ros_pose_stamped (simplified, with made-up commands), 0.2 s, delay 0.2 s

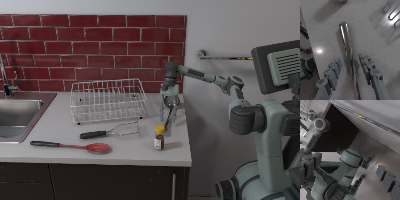R 346 -270 357, 14 52 -84, 17 -85 -50, 116. L 325 461 39, -40 13 -91, 32 95 0, 43. Camera -880 730 765, 88 -13 -45, -15 -99 0
right_pose: {position: {x: 0.3464, y: -0.2698, z: 0.3573}, orientation: {x: -0.957, y: -0.063, z: -0.091, w: 0.267}}
right_gripper: {position: 0.1160}
left_pose: {position: {x: 0.3247, y: 0.4606, z: 0.0391}, orientation: {x: -0.160, y: -0.963, z: -0.034, w: 0.212}}
left_gripper: {position: 0.0427}

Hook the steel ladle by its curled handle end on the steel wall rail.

right_pose: {position: {x: 0.3463, y: -0.2697, z: 0.3573}, orientation: {x: -0.957, y: -0.063, z: -0.092, w: 0.267}}
left_pose: {position: {x: 0.3231, y: 0.4616, z: 0.0209}, orientation: {x: -0.161, y: -0.963, z: -0.035, w: 0.212}}
